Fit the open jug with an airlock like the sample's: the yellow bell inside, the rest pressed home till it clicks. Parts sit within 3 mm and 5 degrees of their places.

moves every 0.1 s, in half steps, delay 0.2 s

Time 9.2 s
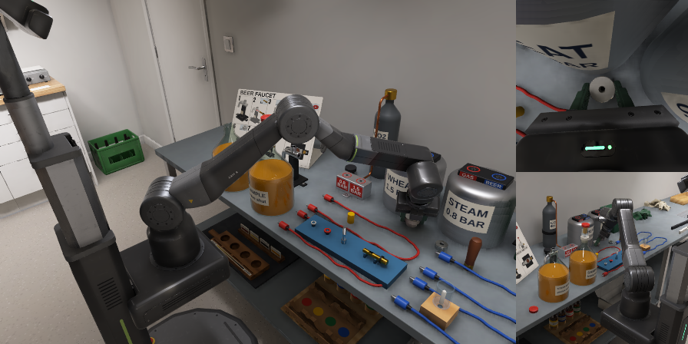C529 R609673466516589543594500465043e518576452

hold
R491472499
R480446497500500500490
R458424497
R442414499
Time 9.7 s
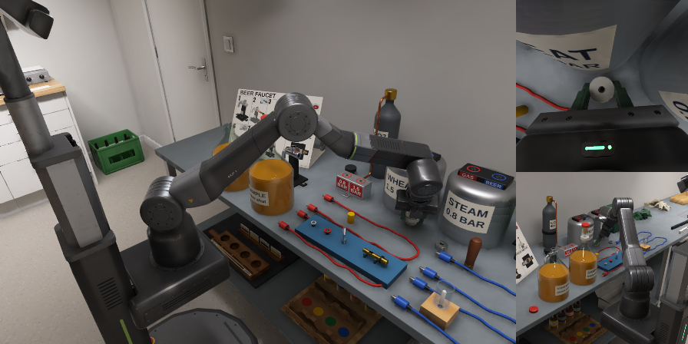C529 R608669465516589543594500465043e517575452

R433408504498500501500
R429412510
R425418518
R424422525
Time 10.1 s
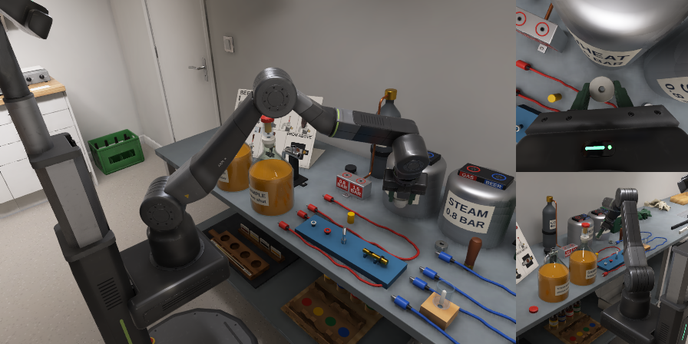C529 R596651466516589542593500464043e505558452

R422424532
R422428538
R424432548498498501500
R424436554
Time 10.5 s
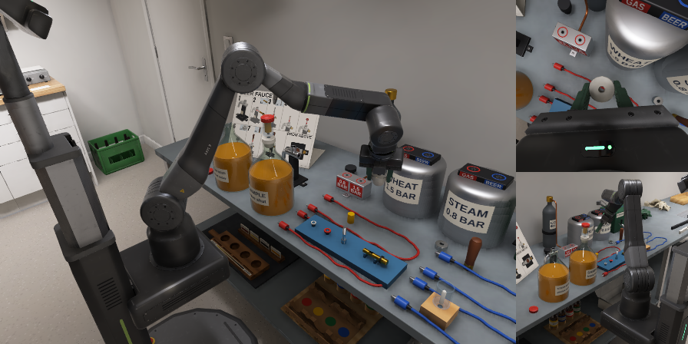C529 R581636471516589542593500464043e487543454

R424442559
R423446561
R424448563
R422452566
